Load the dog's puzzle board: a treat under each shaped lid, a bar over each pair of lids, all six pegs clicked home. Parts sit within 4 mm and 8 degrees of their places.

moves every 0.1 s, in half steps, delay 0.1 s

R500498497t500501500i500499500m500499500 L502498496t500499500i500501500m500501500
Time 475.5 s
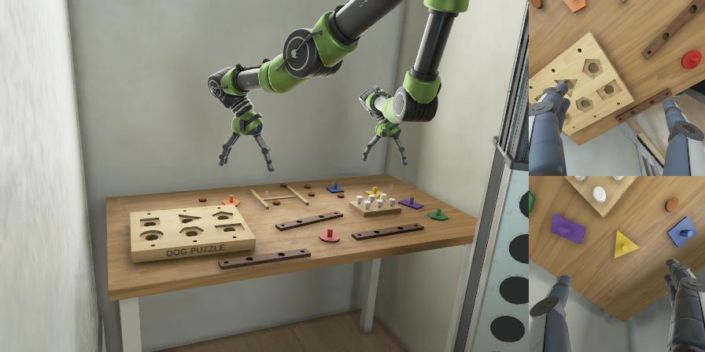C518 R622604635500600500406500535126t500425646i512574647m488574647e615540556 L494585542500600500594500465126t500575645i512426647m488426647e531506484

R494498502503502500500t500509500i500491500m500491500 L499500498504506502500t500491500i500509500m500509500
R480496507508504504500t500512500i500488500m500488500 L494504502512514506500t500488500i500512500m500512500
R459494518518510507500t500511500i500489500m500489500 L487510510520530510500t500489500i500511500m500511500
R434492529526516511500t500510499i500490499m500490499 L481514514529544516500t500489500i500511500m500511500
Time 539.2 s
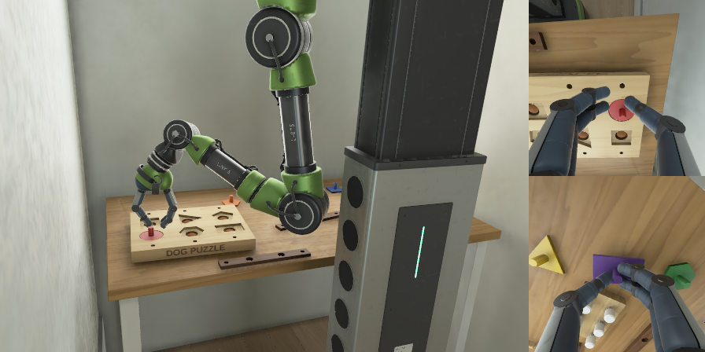C518 R638623609501600501582500442006t500487645i512510647m488509646e620592522 L438613498500600500402500481019t500519645i512482647m488482647e530591474

R368464484503474498500 L500502497
R363476480503472498500 L500500497
R359486475503472498500
R360492473503472498500
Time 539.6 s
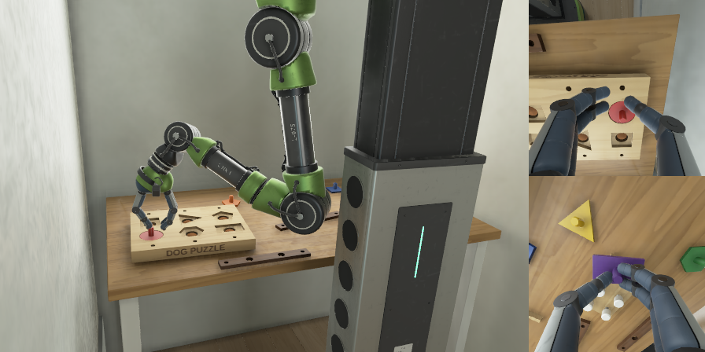C518 R617616607503600503589499454006t500487645i512510647m488509646e618593519 L439614497500600500402499481019t500519645i512482647m488482647e531591474

R362496469503474498500
R361498464502474499500
R363500460502474499500
R363500457503474498500
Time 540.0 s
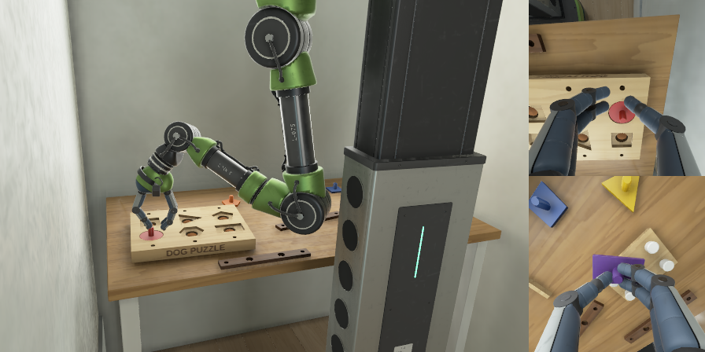C518 R595615603505600505595497468006t500487645i512510647m488509646e617593516 L439614497499600500402499481019t500519645i512482647m488482647e531591474

R364500452503474498500
R364498449503474498500
R366498445502474499500
R368498441502474499500
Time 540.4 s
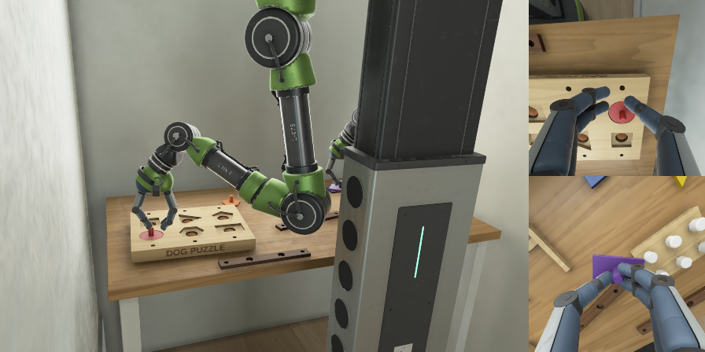C518 R572615596506600507598495482006t500487645i512510647m488509646e616593516 L439614497499600500402499481019t500519645i512482647m488482647e531591474

R370500437502474499500
R372500433503474498500
R373500430503476498500
R376500428503476498500
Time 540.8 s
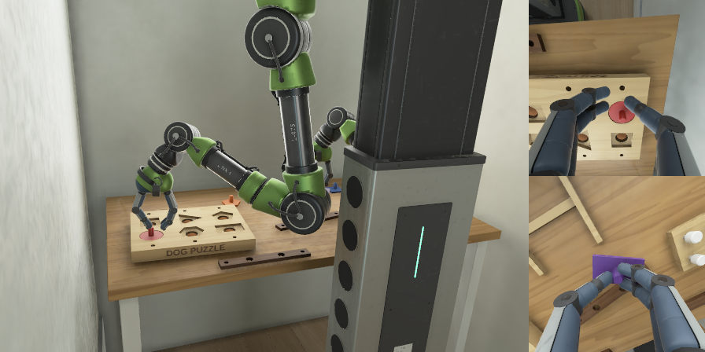C518 R551615587507599509600493497006t500487645i512510647m488509646e613593519 L438614497500600500402499481019t500519645i512482647m488482647e531591474

R380500423500476497500 L503500498
R382498419500476497500
R385498416500476497500
R387498412500476497500 L502498499
